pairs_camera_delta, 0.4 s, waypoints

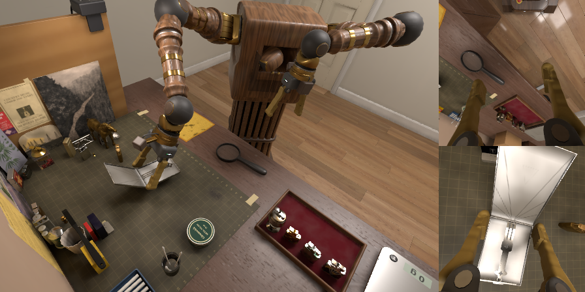R -207 76 666, -51 79 34, -59 -61 53, 75. L 207 -110 758, -22 74 63, 92 -6 39, 97. Camera 593, 9 -70 -71

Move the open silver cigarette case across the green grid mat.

R: position x=+54 y=-2 z=+44 rotation rx=-0.1 ry=+1.7 rz=+1.7 grip=-4 | L: position x=-13 y=+7 z=-2 rotation rx=-0.3 ry=-21.1 rz=-5.8 grip=-1
